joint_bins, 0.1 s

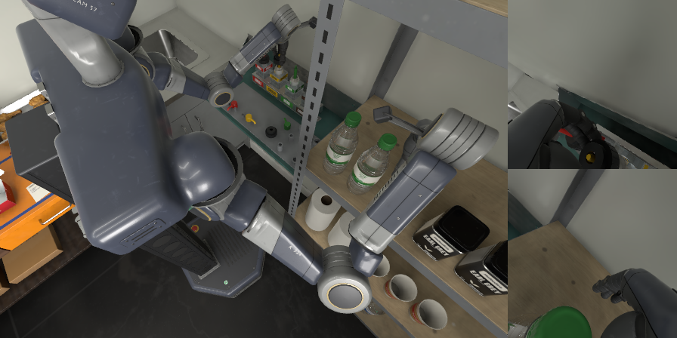R joints 63 70 -42 94 70 -99 -6, 493 -356 1230, 0 0 -100, 94 34 0, 96, tips 15 -12 123, 21 106 124, 4 106 125, -13 107 122, -28 104 102. L joints -2 49 -10 72 -30 -109 64, 597 248 1084, -1 -1 -100, -38 -93 1, 39, tips 15 -17 124, 24 -72 125, 6 -71 125, -10 -43 56, -22 -41 51. Torso joints 715. Base. Camera 59 -432 1744, 23 43 -87, 82 -57 -7

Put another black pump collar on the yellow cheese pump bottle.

128 128 128 128 128 128 128 255 128 128 128 128 128 128 128 128 128 128 128 128 128 128 128 128 127 128 127 128 129 129 63 128 128 128 128 128 128 128 128 128 128 128 128 128 128 128 128 128 128 128
